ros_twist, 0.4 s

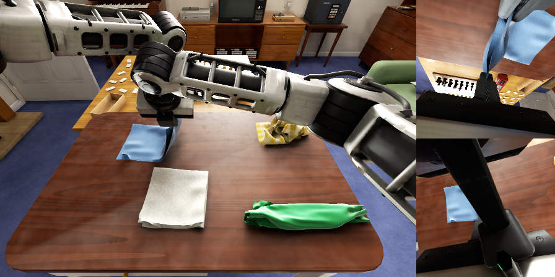R 494 91 956, 45 5 -89, 3 -100 -4, 3. L 608 91 956, 36 5 -93, -2 100 4, 3. Base. Head 0 46. Camera 121 0 1276, 70 0 -72, 0 -100 0

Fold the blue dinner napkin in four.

right_twist: {linear: {x: -0.028, y: 0.082, z: 0.114}, angular: {x: 0.00, y: 0.00, z: 0.00}}
right_gripper: {position: 0.004}
left_twist: {linear: {x: -0.025, y: 0.082, z: 0.116}, angular: {x: 0.00, y: 0.00, z: 0.00}}
left_gripper: {position: 0.004}
cmd_vel: {linear: {x: 0.000, y: 0.000}, angular: {z: 0.000}}
head: {pan: 0.00, tilt: 0.00}
